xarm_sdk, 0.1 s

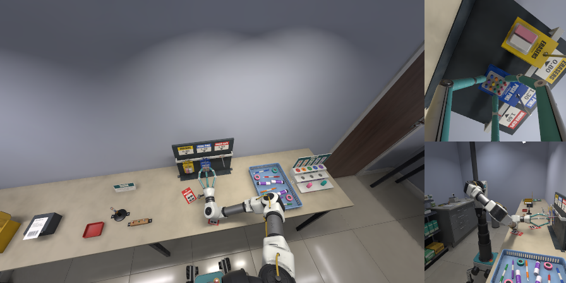R 683 -68 152, 100 -1 5, -5 1 100, 52, tips 0 -32 199, 28 17 199, -28 17 199. Base. Camera 66 -19 1100, 69 -11 -72, -15 -99 0
arm.set_servo_cartesian([683.3, -67.8, 152.3, 86.9, 0.4, 89.3])
arm.set_gripper_position(252)
arm.move_thumb(0.0, -31.7, 198.8)
arm.move_index(27.6, 16.7, 199.1)
arm.move_middle(-28.5, 16.6, 199.4)
base.move(0.0, 0.0, 0.0)

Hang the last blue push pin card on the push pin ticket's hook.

arm.set_servo_cartesian([690.4, -67.8, 152.2, 87.0, 0.3, 89.4])
arm.set_gripper_position(180)
arm.move_thumb(0.0, -26.9, 197.2)
arm.move_index(17.0, 13.0, 197.0)
arm.move_middle(-17.3, 12.1, 197.2)
base.move(0.0, -0.2, 0.0)
